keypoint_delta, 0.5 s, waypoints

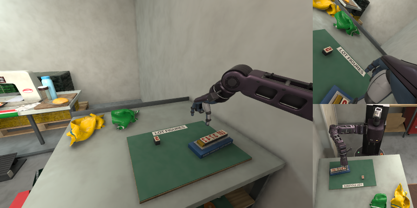R 171 247 420, 0 100 0, -44 0 90, 46, tips 13 -1 104, 12 79 105, 5 36 62, -8 34 55, -18 33 50. Base. Camera 405, 0 40 91, 100 0 0

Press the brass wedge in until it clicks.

done
